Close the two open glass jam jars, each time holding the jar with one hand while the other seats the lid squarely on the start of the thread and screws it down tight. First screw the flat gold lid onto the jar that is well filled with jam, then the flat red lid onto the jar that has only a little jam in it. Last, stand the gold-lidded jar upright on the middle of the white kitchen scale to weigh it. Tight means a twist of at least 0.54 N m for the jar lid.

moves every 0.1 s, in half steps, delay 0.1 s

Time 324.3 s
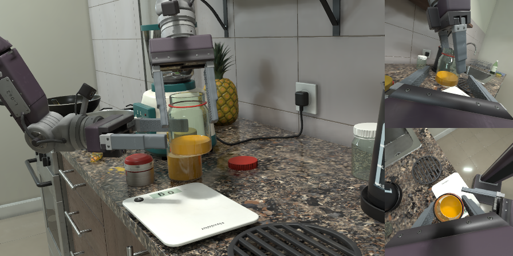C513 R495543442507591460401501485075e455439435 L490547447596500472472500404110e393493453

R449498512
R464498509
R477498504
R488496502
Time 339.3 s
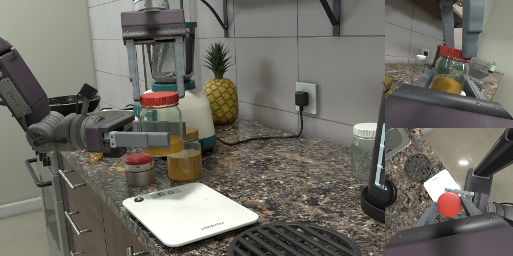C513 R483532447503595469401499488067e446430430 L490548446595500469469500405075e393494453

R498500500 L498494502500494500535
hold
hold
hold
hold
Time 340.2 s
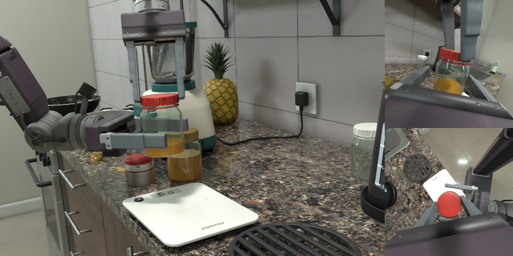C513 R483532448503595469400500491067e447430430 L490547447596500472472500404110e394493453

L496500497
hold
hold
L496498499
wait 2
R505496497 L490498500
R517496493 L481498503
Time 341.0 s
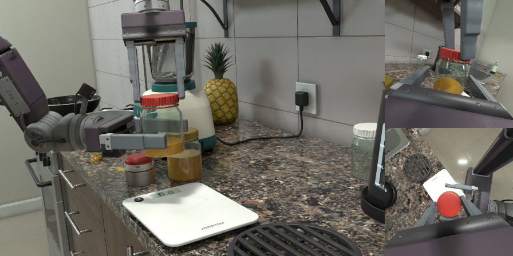C513 R483532448503595469400500491067e447430430 L490548447596500472472500404110e394493453

R534496487 L468498507
R549496483500498498500 L458498510
R561496483500496498500 L445496514
R568498491500490498500 L439496517500500498500
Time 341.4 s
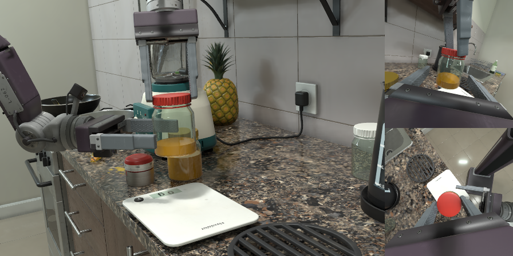C513 R491532446502595470400500490067e450432429 L485548448596501472472500404110e393490455

R566504508500472498500 L435496516
R558510531498454498500 L437498516
R549516560498434498500 L441498515
R542522581500418498500 L449498514
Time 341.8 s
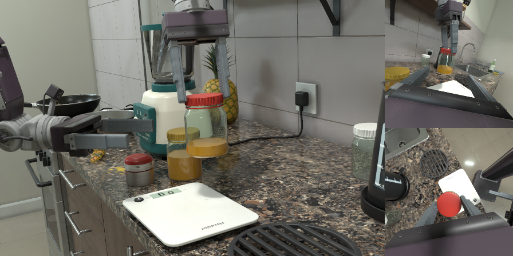C513 R505534447508595470404500472067e457437431 L472548452596500473473500404110e390486461

R538524595502408498500 L462498508
R535524599502404498500 L475498504
R533524600502404500500
R533524600502404500500
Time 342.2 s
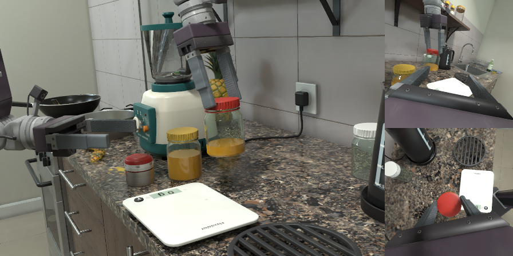C513 R513539466524595480438499421067e457444438 L464548455596500472472500404110e387485465

R532524602502402498500
R529524602502404498500
R526526595502410498500
R521530584502420498500
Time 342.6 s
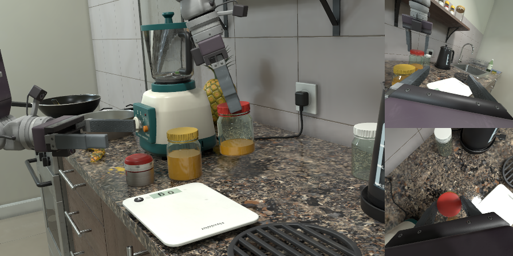C513 R521545486530595500503499400067e460454444 L464548454596500472472500404110e387485466

R516536563502440498500
R509538544502460498500 L496496497
R502534525502478498500
R496526510
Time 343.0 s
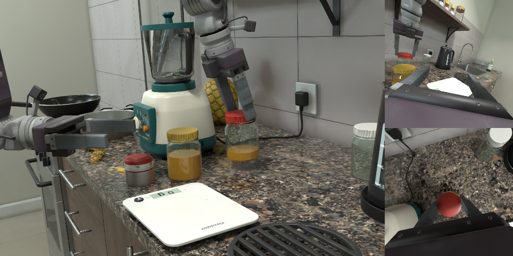C513 R525554500527595513546500411067e464468447 L464548455596500472472500404110e387485466

R496516501
hold
R496500499
hold
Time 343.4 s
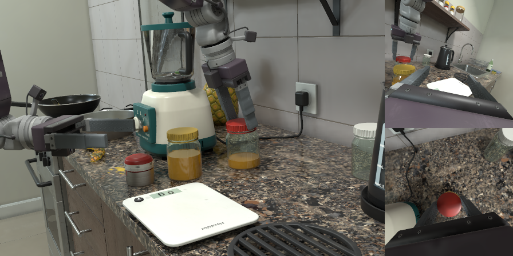C513 R525558502527595515549500413067e465471447 L464547454596500472472500404110e387485466

hold
R496500497500498500533
hold
hold
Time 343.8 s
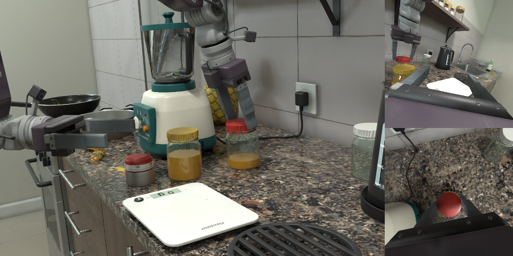C513 R525558502527595515550500413075e465472448 L464547454596500472472500404110e387485466

R498498500
hold
hold
R496492497
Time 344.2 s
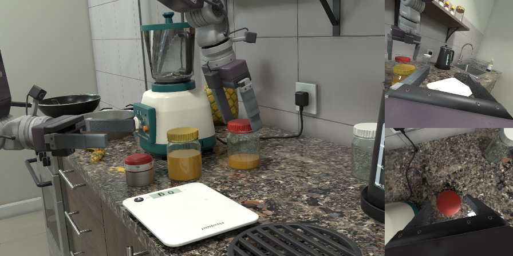C513 R525559502527595515550500413100e465472448 L464547454596500472472500404110e387485466

R496484497
R490474496
R479464491497500504500
R458462483494496509500
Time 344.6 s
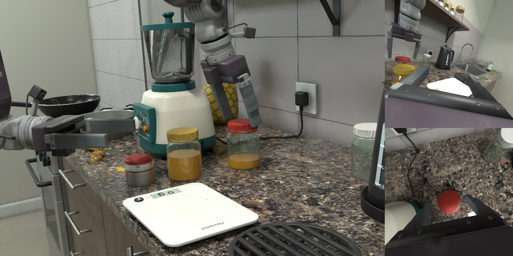C513 R524555501527595515550500413100e465470447 L464547454596500472472500404110e387485466

R435468476492494515500
R414478468489492519500
R399488460486490522500
R395496459484490524500
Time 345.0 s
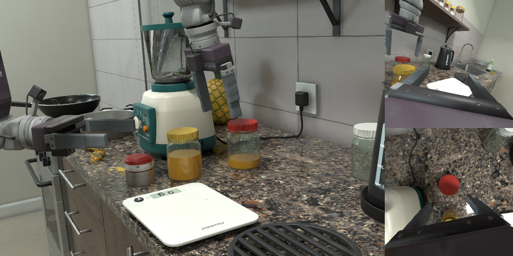C513 R510550496516598510554500416100e461458446 L464547454596500472472500404110e387485466

R403498462484490522500
R424498470487492516500
R447498477492496513500
R468498485494498509500
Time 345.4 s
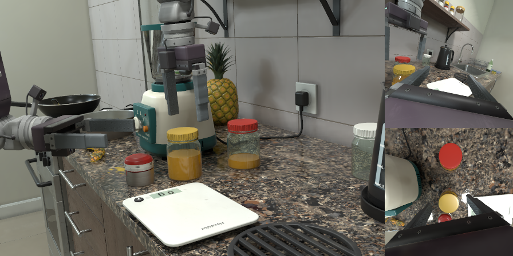C513 R493549490503600502559500419100e456450445 L464547454596500472472500404110e387485466

hold
hold
R496498499
hold
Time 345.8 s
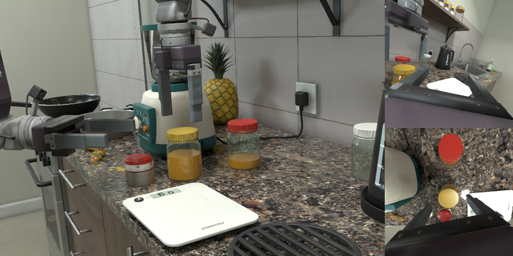C513 R491549488500600500559500419100e455450445 L464547454596500472472500404110e387485466

hold
hold
R498504498
R498514500
R498526500
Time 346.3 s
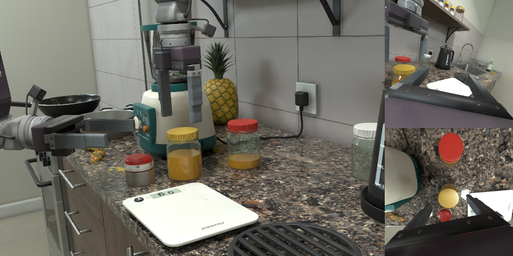C513 R491550488500600500559500419100e456450445 L464547454596500472472500404110e387485466

R498532502
R498534500
R498528500
R496518499
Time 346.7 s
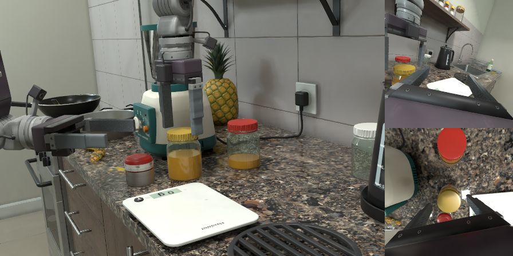C513 R491557489500600500559500419100e457454447 L464547455596500472472500404110e387485466

R496508499
hold
R498500498
hold
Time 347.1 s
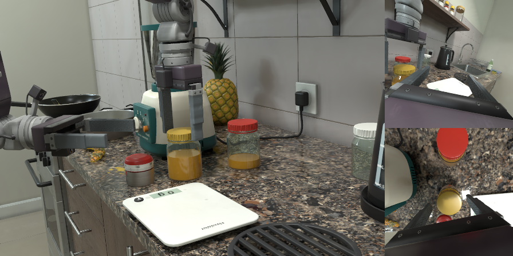C513 R491560489500600500559500419100e457456447 L464547454596500472472500404110e387485466

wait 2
R496498497500500500460
R496498499500500500460
R496496499500500500460
R496496497500500498460
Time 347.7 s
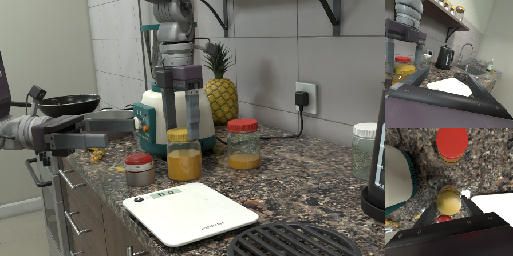C513 R491560489500600500559500419067e457456447 L464547454596500472472500404110e387485466

R498498498500500498490
R498498500500500500490
R498498500500500500490
hold
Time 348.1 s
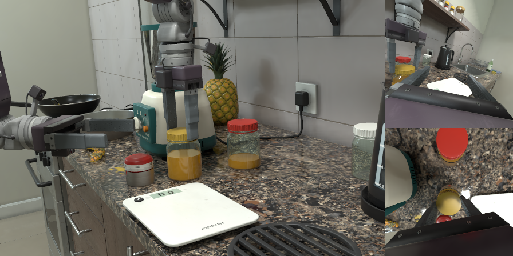C513 R491560489500600500559500419066e457456447 L464547454596500472472500404110e387485466

hold
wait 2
R498488498
R496478497
R498466489
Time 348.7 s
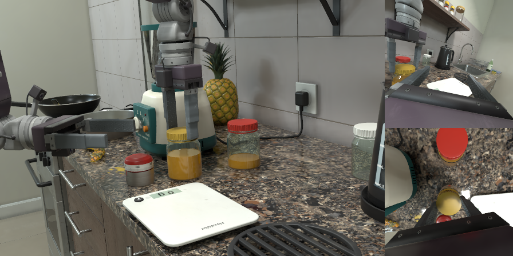C513 R491559489500600500559500419066e457455447 L464548455596500472472500404110e387485466

R497458477
R499456457500498500500
R499462439 L496498497
R500474423
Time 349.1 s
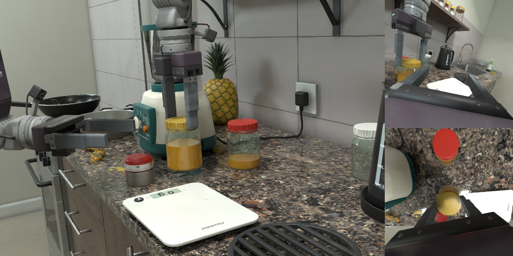C513 R491551483500600500560500420066e456448443 L464547455596500472472500404110e387485466

R502484411500498500500
R503488405
R501488403498498502500
R501488405
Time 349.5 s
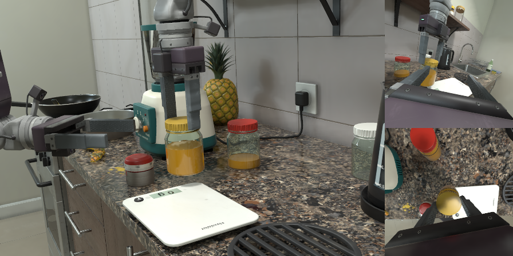C513 R492549465500600501561501421066e456439433 L464548454596500472472500404110e387485466

R501488405498498500500
R503488405498496500500
R503490405
R502496413
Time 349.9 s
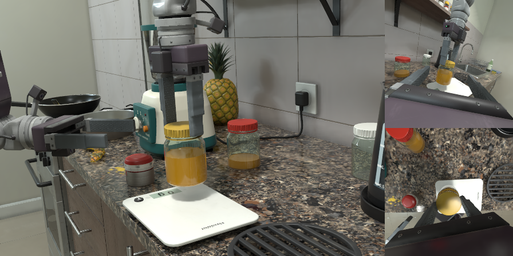C513 R493547445500600501563501422066e456432423 L464547455596500472472500404110e387485466

R500504425498498500500
R500516447
R499524467
R499526484
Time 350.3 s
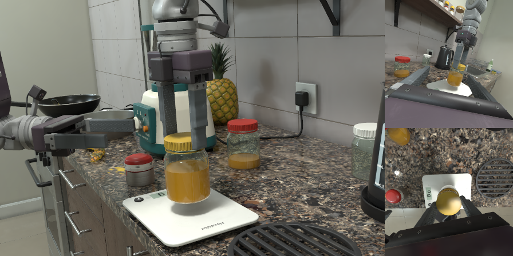C513 R494550432500600501563501423066e458430416 L464547454596500472472500404110e387485466

R497524493
R498514498
R496504499
hold
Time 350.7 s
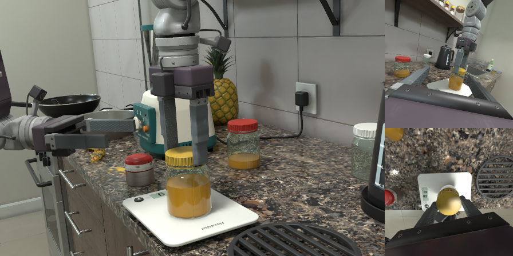C513 R494555430500600500563500423066e461433416 L464548455596500472472500404110e387485466

hold
hold
hold
hold
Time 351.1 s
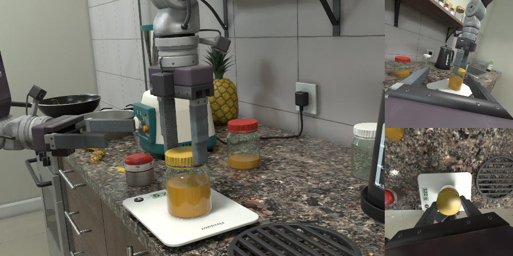C513 R494555430500600500563500423066e461433416 L464548454596500472472500404110e387485466

R498498500
R496498499
hold
hold
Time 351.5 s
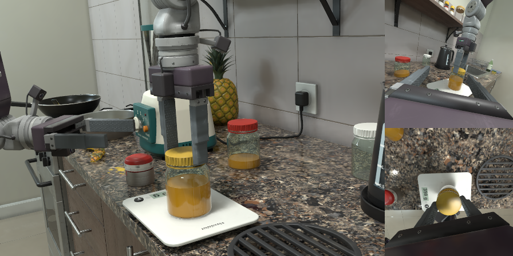C513 R494555431500600500563500423066e462433416 L464547454596500472472500404110e387485466

R498500500500500500534
hold
hold
hold
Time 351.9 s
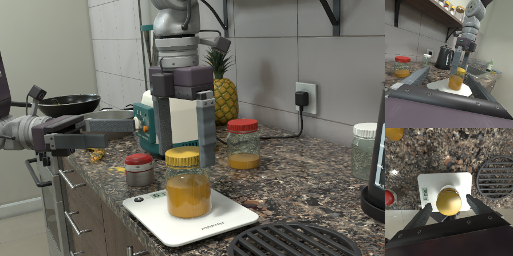C513 R494555431500600500563500423100e462434416 L464548455596500472472500404110e387485466

hold
R496492497
R496482497
R496466499
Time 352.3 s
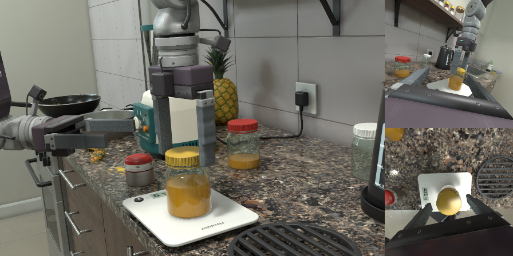C513 R494555431500600500563500423100e461433416 L464548454596500472472500404110e387485466

R494452499
R489440494
R481432491
R470428485
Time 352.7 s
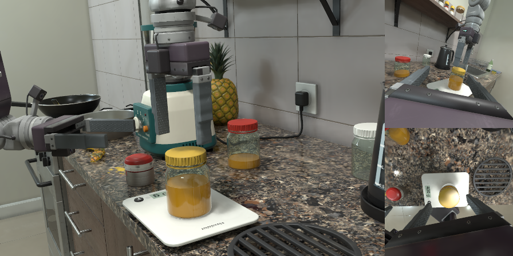C513 R493544430500600500563500423100e456428414 L464548455596500472472500404110e387485466

R460428482
R458434481
R462444484
R472460487
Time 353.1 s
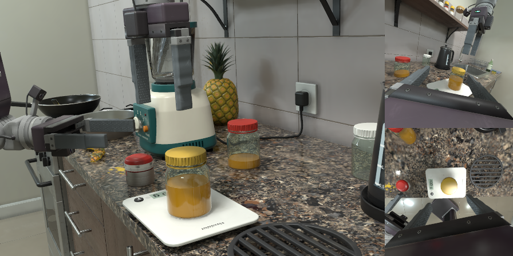C513 R485530427501600500563500423100e443420408 L464547454596500472472500404110e387486466

R479474491
hold
hold
R498498500
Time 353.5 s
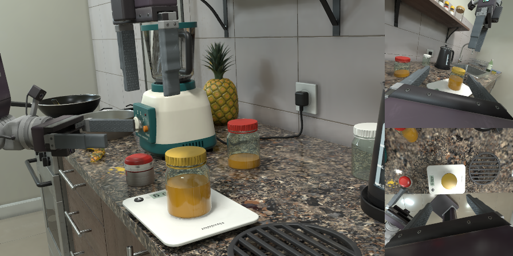C513 R482526425500600500563500423100e436417405 L464547454596500472472500404110e387486466

hold
hold
hold
hold
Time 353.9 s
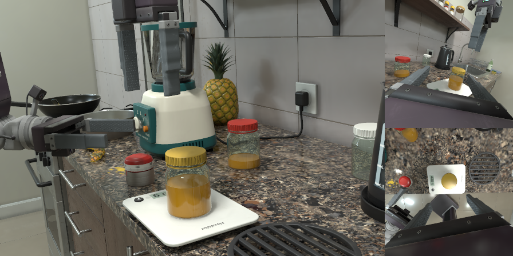C513 R482526425500600500563500423100e436417405 L464547454596500472472500404110e387485466

hold
hold
hold
hold
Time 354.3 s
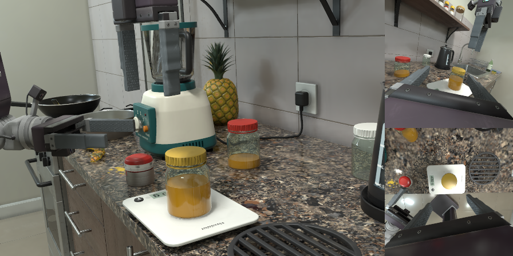C513 R482526425500600500563500423100e437417405 L464547454596500472472500404110e387485466

done
